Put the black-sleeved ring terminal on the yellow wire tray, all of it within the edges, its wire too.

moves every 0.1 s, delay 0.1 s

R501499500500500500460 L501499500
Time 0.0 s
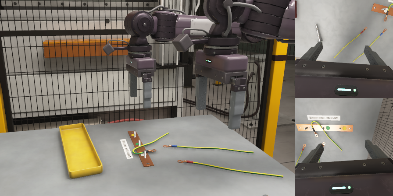C516 R493561448500600500467500595110e579509477 L533551387500600500467500594110e622511381

R504499496500496500460
R507500491500491500460
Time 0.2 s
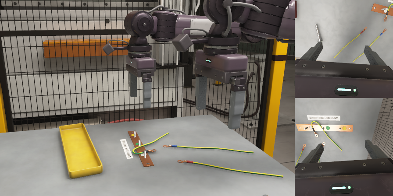C516 R493560448500600500467500594109e579509477 L533550387500600500467500594110e622511381

R511500485500485500460
R514500481500480500460
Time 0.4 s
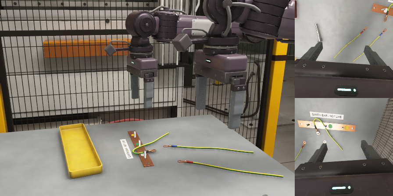C516 R496561444500600500455500589074e580509477 L533551387500600500467500594110e622511381

R516500479500478501460
R515501479500479501463
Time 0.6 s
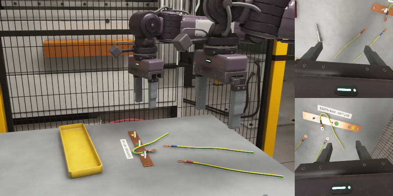C516 R499561439500600500440500580046e582509476 L533551387500600500467500594110e622511381

R512501484500483500500
R509500489500488499500
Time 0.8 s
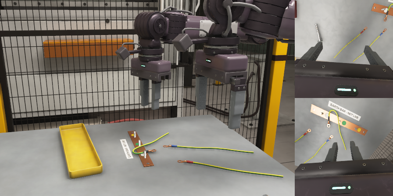C516 R502561435500600500430500571023e583510475 L533550387500600500467500594110e622511381

R505500494500493500500
R502499498
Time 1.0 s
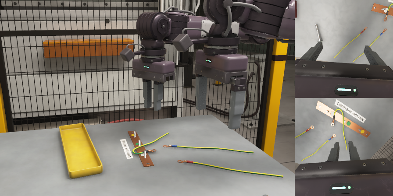C516 R502561434500600500426500567023e583509475 L533551387500600500467500594110e622511381

R502499500
hold
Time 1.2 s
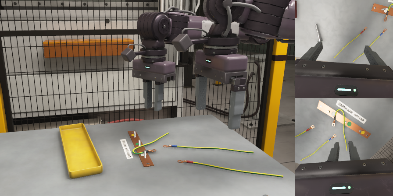C516 R503561434500600500425500567023e583510475 L533551387500600500467500594110e622511381

hold
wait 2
R501498500
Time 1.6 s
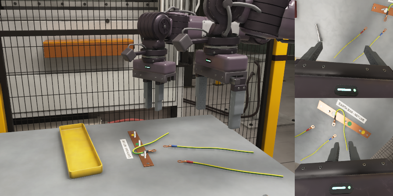C516 R503561434500600500425500567023e583510475 L533551387500600500467500594110e622511381

hold
hold
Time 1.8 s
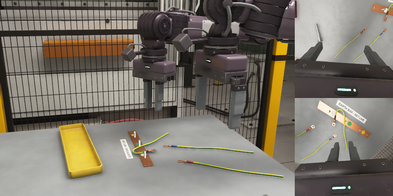C516 R503561434500600500425500567023e583510475 L533551387500600500467500594110e622511381

hold
R501502500 L502502500
R501508500e498508499 L501508500e498508500
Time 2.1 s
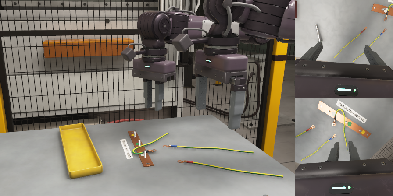C516 R503561434500600500425500567023e583510475 L533551387500600500467500594110e622511381

R502515501e498517498 L501516500e497517500
R502522501e498521499 L501522500e498521500
